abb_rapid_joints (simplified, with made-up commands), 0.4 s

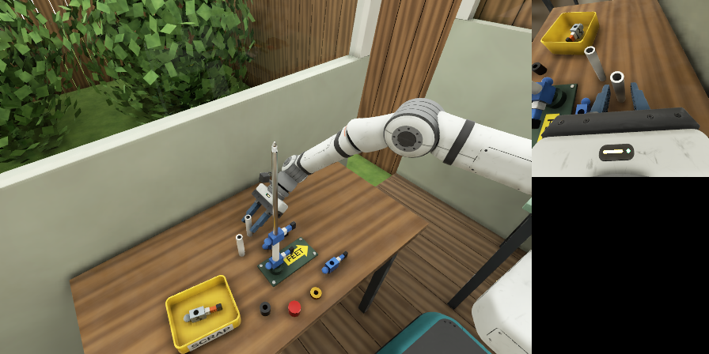R joints -21 80 58 75 55 52, 676 419 49, -7 82 -57, 100 8 -1, 37. Torso joints 529. Camera 174 643 751, 64 -37 -68, -52 -85 -3
MoveAbsJ [-20.6,80.3,58.1,74.6,54.9,52.0], v10, fine, tool0;
g_MoveTo 36.9;
Set_torso [528.9];

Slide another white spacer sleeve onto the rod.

MoveAbsJ [-20.8,80.6,57.8,74.8,54.8,52.1], v10, fine, tool0;
g_MoveTo 0.4;
